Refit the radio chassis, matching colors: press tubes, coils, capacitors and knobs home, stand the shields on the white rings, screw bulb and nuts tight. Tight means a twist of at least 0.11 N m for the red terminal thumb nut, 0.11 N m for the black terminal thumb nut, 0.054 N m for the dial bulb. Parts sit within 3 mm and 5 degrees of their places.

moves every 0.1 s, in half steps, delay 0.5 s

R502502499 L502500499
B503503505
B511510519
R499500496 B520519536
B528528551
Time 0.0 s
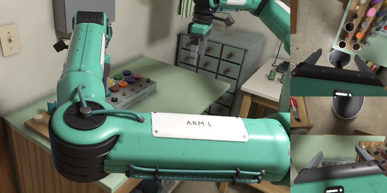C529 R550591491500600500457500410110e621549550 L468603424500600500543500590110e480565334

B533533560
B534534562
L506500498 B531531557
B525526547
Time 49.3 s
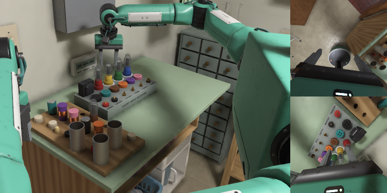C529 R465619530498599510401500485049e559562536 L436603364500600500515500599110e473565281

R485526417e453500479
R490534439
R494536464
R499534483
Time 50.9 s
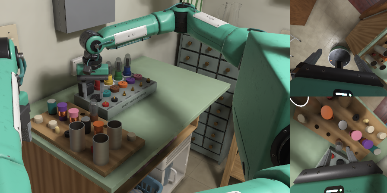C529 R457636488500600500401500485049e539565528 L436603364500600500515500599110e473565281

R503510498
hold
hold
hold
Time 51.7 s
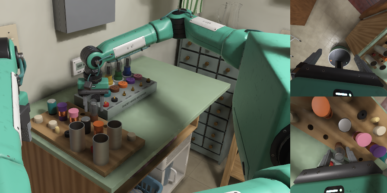C529 R457649488500600500401500485049e538570527 L436603364500600500515500599110e473565281

hold
hold
R502480499e500486503
R503458500e504478502
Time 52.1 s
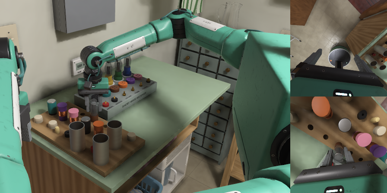C529 R457649488500600500401500485036e538570527 L436603364500600500515500599110e473565281

R503434507e512472506
R508422519
R516428546
R525444570
R529462587
R531474593
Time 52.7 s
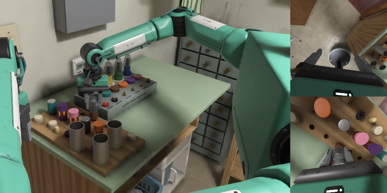C529 R457644488500600500401500485036e538567528 L436603364500600500515500599110e473565281

R532484595500502500500
R532488595e548500515
R532492595e543496512
R530496592
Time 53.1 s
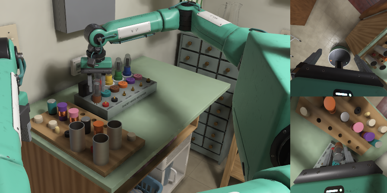C529 R460629497500600500401500485036e546563531 L436603364500600500515500599110e473565281

R529506584
R523514571
R516530546
R509538521
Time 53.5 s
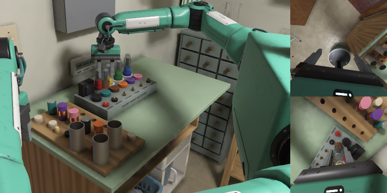C529 R466625518500600499401500486036e558563536 L436603364500600500515500599110e473565281

R505534506
R503522500
R503510498
hold
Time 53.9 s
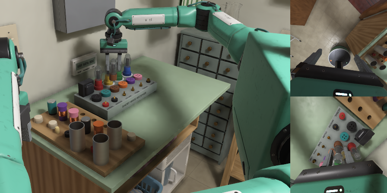C529 R472626536500600499401500486036e565564537 L436603364500600500515500599110e473565281

hold
hold
R502504499
R502510499
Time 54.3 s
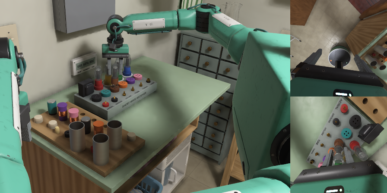C529 R473633540500600499401500486036e565566538 L436603364500600500515500599110e473565281

R502512499
R502510499
hold
hold
hold
